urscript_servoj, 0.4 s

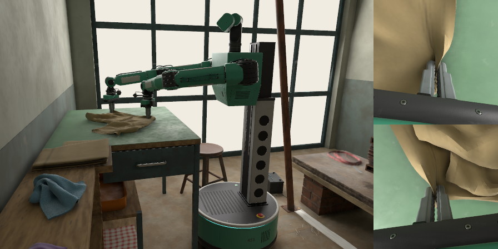R joints 82 26 -90 35 87 -82 -131, 806 -376 834, 1 -2 -100, 65 76 -1, 5. L joints 83 -18 -100 56 -91 79 39, 559 -241 816, 0 -1 -100, -58 -81 1, 5. Torso joints 581. Base. Camera 642 1588 1225, -18 -95 -25, -98 18 1
servoj([1.4397, 0.4559, -1.5627, 0.6127, 1.5211, -1.4394, -2.2784]) # right
rq_move(243) # right
servoj([1.4539, -0.3132, -1.7501, 0.9835, -1.5826, 1.3819, 0.6865]) # left
rq_move(243) # left
set_torso([0.581])
set_base([0.000, 0.000, 0.0000])

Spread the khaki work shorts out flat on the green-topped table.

servoj([1.4788, 0.5059, -1.5472, 0.7170, 1.5135, -1.4937, -2.1635]) # right
rq_move(240) # right
servoj([1.5216, -0.2458, -1.7149, 1.0925, -1.5538, 1.4317, 0.6234]) # left
rq_move(240) # left
set_base([0.000, 0.000, 0.0001])
